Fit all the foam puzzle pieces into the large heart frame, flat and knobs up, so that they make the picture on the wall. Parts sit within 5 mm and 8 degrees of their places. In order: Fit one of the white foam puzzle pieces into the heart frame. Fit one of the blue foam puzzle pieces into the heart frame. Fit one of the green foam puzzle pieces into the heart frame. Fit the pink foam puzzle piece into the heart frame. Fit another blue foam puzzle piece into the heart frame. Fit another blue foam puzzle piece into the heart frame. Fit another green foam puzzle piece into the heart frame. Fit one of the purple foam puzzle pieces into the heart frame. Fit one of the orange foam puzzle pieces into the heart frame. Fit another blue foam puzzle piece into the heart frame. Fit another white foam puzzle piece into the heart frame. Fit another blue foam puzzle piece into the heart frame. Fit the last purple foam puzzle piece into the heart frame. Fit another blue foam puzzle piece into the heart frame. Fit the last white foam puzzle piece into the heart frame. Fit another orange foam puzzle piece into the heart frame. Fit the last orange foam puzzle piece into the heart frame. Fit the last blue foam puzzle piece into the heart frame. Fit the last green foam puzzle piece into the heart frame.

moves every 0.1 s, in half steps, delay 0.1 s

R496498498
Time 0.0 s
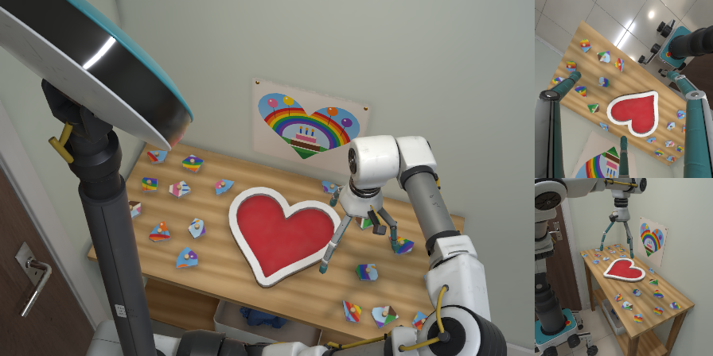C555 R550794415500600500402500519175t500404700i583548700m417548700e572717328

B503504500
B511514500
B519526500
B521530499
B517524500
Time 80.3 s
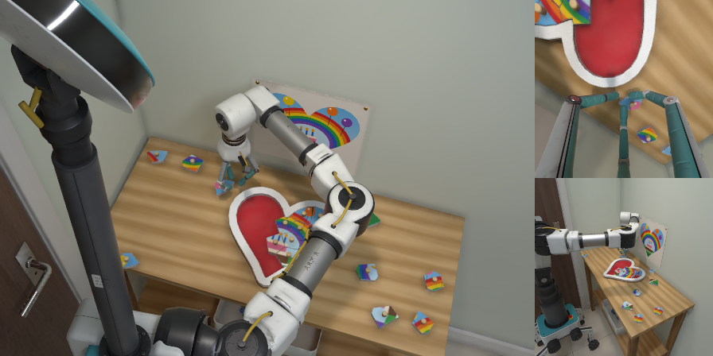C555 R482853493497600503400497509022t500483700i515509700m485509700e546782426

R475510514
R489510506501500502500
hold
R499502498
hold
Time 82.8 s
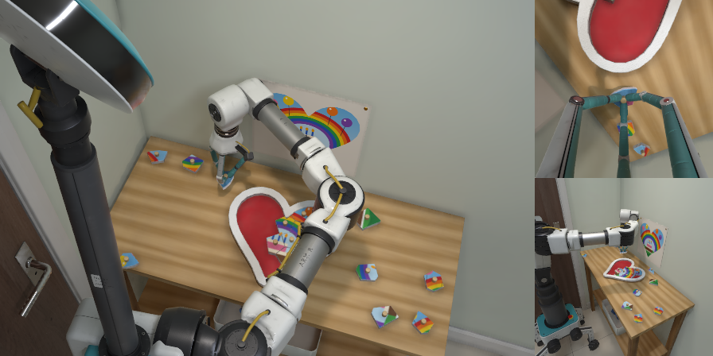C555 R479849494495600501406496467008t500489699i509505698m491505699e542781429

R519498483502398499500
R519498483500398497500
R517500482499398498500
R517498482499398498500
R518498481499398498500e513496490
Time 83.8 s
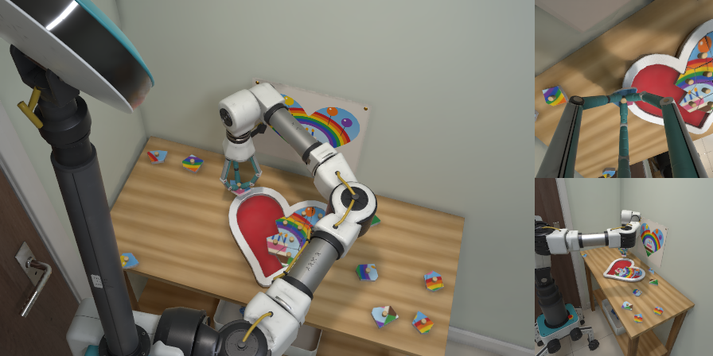C555 R488849487499600496532496405008t500489699i509505698m491505699e548781424

R518496481502398499500
R518498481500398500500
R519498483500400500500
R518500484500408500500
R513502485500422500500
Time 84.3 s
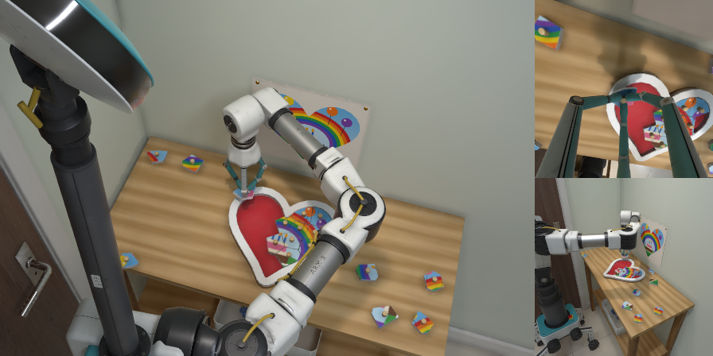C555 R493849483502600497589497454008t500489699i509505698m492505699e553781421

R509506488500442500500
R506508491499460498500
R502510496499478498500
R500510497
R499506498500498500500
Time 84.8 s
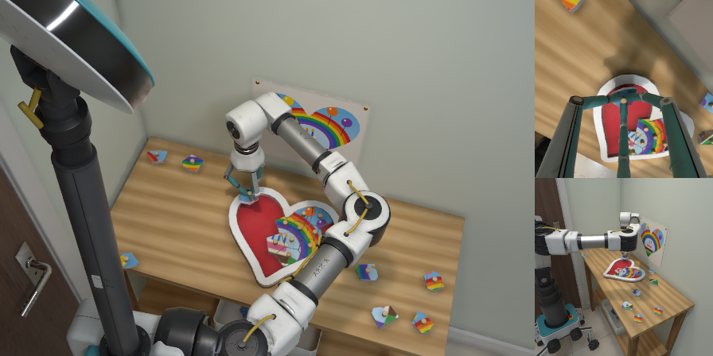C555 R495851482504600498599496489008t500489699i509505698m492505699e555781419

hold
hold
hold
R498508497
R498518497500502500500
R499526498
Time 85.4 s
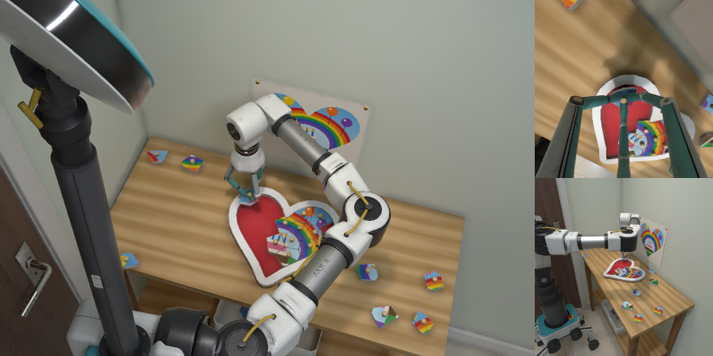C555 R495853481503600498599496489008t500489699i509505698m492505699e555782419

R499526498
R499522498
R498520497t500506498i492495497m507495497
R499514498t500502499i497498499m503498499
Rt500499500i501500500m499500500
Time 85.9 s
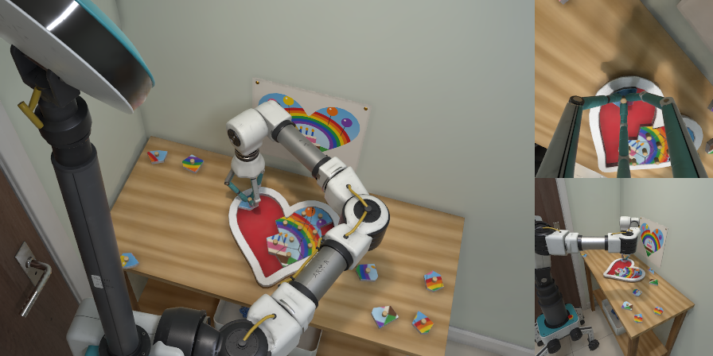C555 R495859481503600498599497489008t500489699i509505699m491505699e555785419

R497502500t500499500i501501500m499501500
Rt500498500i502501500m498501500
Rt500498500i502501500m498501500
Rt500497500i502501500m498501500
Rt500498500i502501500m497502500
hold
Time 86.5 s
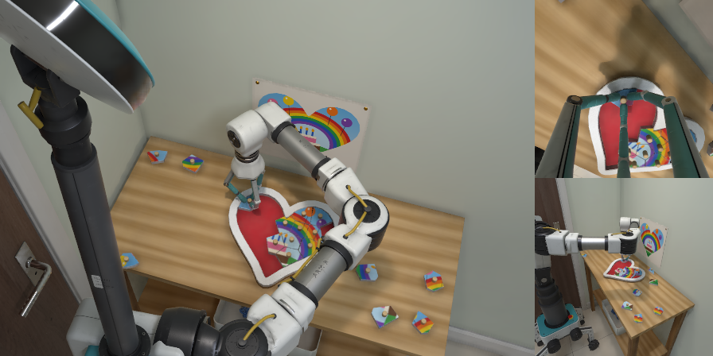C555 R495859481503600498599497488015t500485699i512507699m488506699e555786419

R499494498t500498500i503502500m497502500
R499480498t500496500i504502500m497502500
R500466497t500499501i501501501m500500501
R509462488
R522468473m501500500
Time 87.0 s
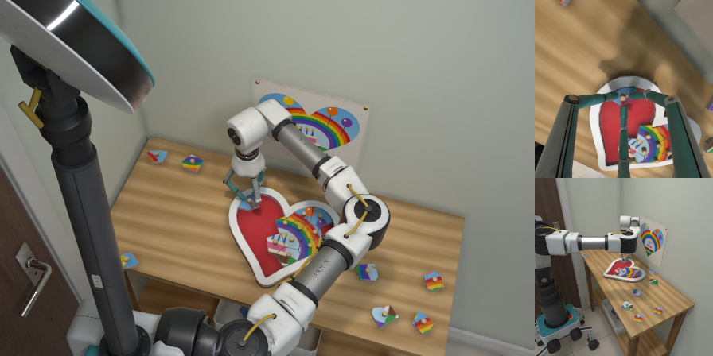C555 R495856481503600498599497489023t500482699i516509699m485509700e555784419

R545478453
R566484435501500502500e568490431
R585490417
R597494406
R602498400
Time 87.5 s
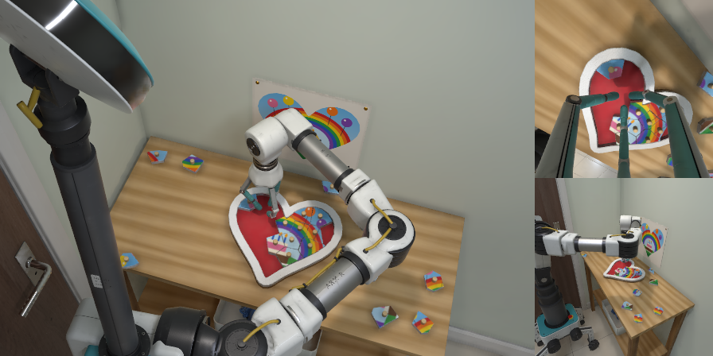C555 R508852469503600499599497488021t500483700i515509700m485509699e566782408

R602498400
R602498400500498500500
R604498398
R604498398
R604498398498500501500
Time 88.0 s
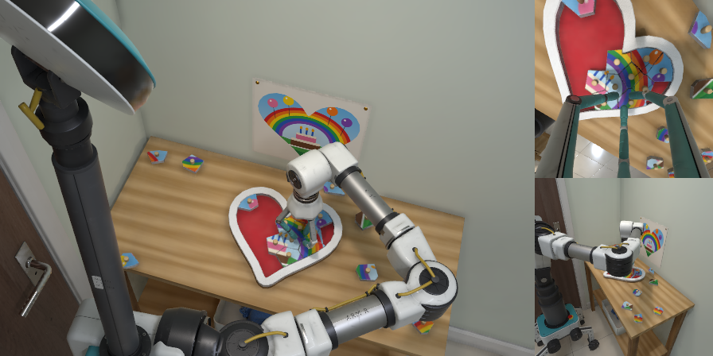C555 R532852447502600500599498489021t500483700i515509700m485509699e583782379

R602498400
R605498400
R605496400500500500500
R604496398
R602498400
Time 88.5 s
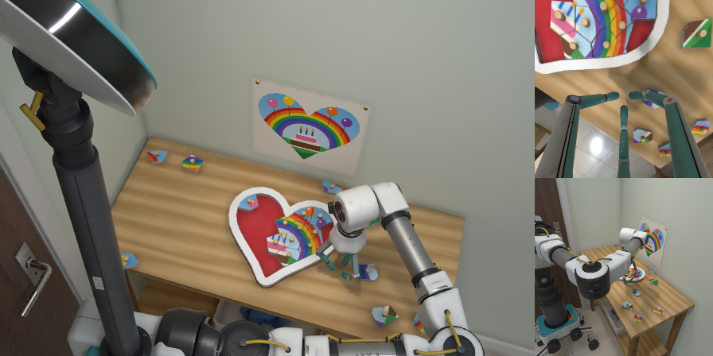C555 R555853424501600500599499489021t500483700i515509700m485509699e588782346

R601498401498500501500e481500363
R592500410e476506383
R579502422501500502500e473504405
R558506444e478500429
R538508461
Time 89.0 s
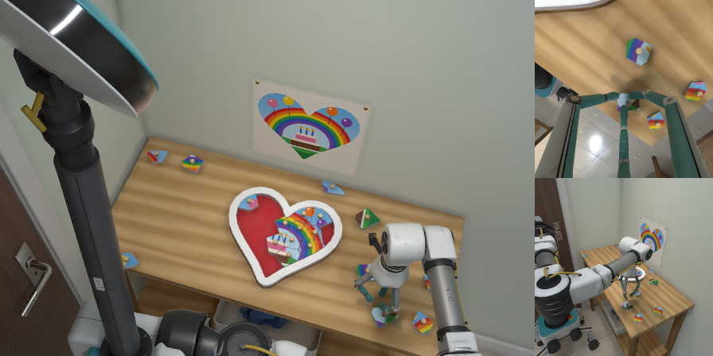C555 R576853405500600501599500489021t500483700i515509700m485509699e584782317

R520510480
R507510492
R500508497
hold
hold
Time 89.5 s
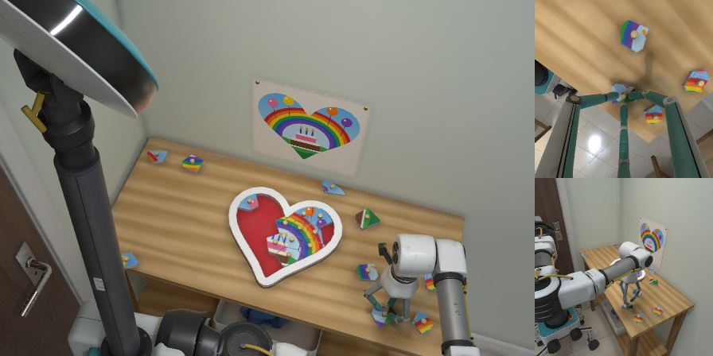C555 R580856401500600501599500489021t500483700i515509700m485509699e582782311

R496496498
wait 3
R498512497t500501500m501499500
R498526497t500503500i497498500m502499500
R498532497t500503499i496498499m503498499
R496526498t500507498i491494497m508495498
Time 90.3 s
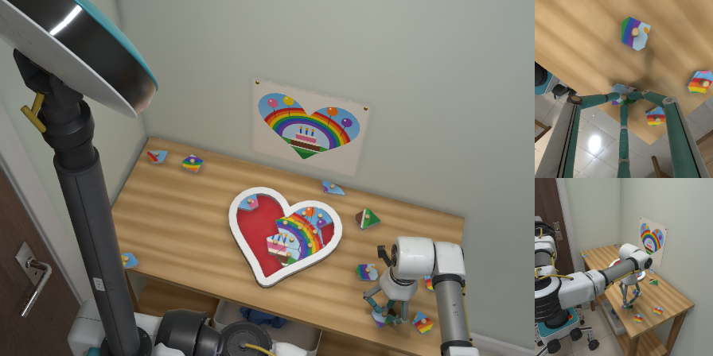C555 R579859401500600501599500489018t500485700i513508700m487508699e582782311

R497516500t500504500i496498500m503498500
Ri498499501m502499501
Ri498499500m502499500
Rt500504498i492495496m508495497
Rt500507496i489493494m511494495
R498494497
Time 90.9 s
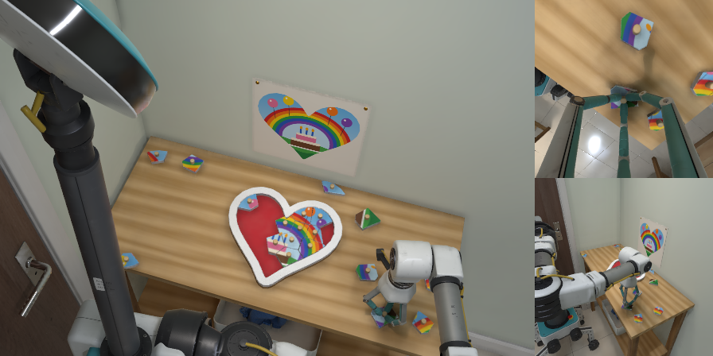C555 R579862401500600501599500489009t500489699i509505699m490506699e582781311

R498476497i491495496
R494456499t500507498m509495496
R483442508500508500500
R466442518500516500500
R440452533500532500500
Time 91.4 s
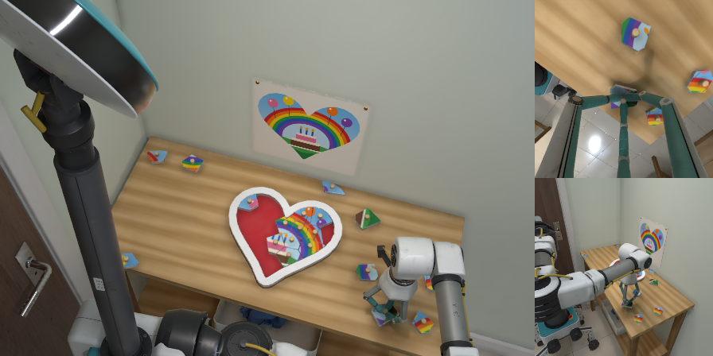C555 R579856401500600501599500488008t500489698i508504698m491505698e582781311

R417466546498546501500
R396480559498558501500
R382490567498566501500
R373496571500572500500
R372496572500574500500
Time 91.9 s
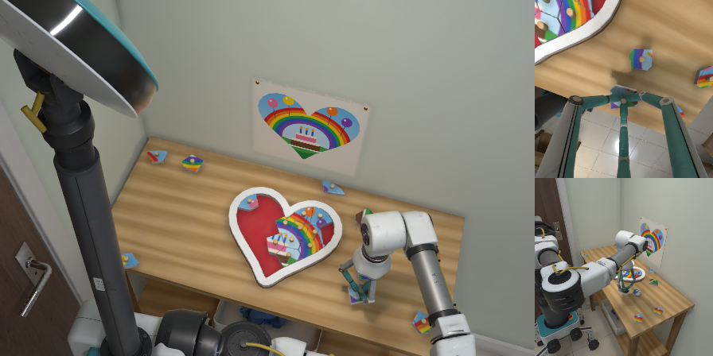C555 R561849412500600500589500455008t500489698i508504698m491505698e586781327

R372496573500574500500e507502638
R372498573501574502500e497498641
R372498573501574502500e485492645
R371498571501574502500
R372496573501574502500
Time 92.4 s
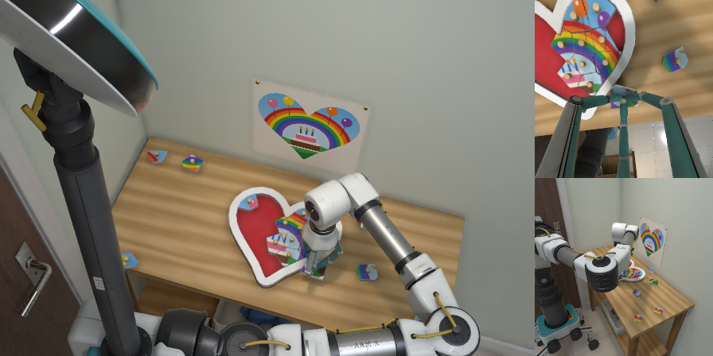C555 R533849428500600500552500414007t500489698i508504698m491505698e588782359

R373498571500572500500
R386500564500566500500
R400502554501558502500
R426504539503544500500
R449506526503530500500
